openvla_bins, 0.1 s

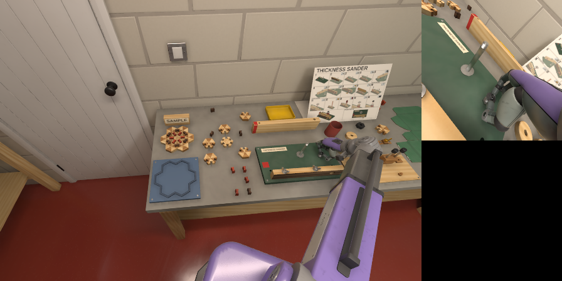R 539 67 947, 1 60 80, -33 -75 57, 0, tips 18 32 104, 19 62 104, 7 32 71, -8 29 65, -17 31 57. Base. Camera 831, 0 -61 -80

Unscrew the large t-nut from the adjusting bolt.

128 128 128 128 105 97 0 128 128 128 128 128 128 128 128 128 128 128 128 127 128 129 128 128 128
